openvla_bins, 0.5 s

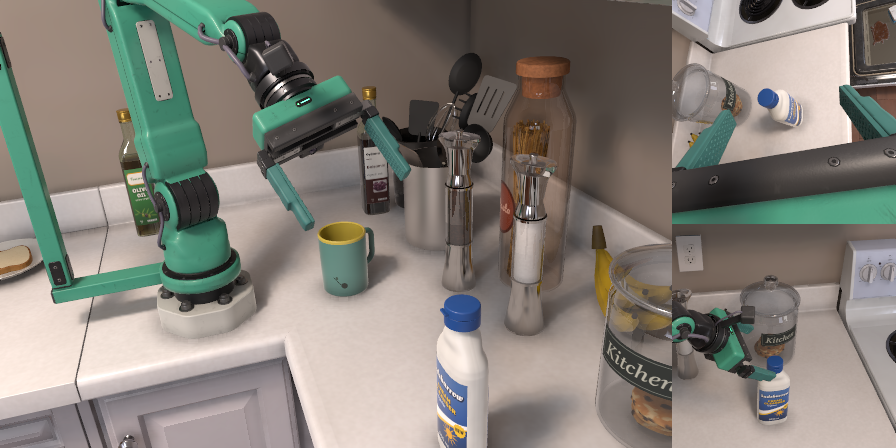R 19 -34 640, 52 81 -26, -84 45 -29, 110. Camera 578, -8 -91 -42

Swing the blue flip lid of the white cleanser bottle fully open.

179 172 137 114 132 102 255
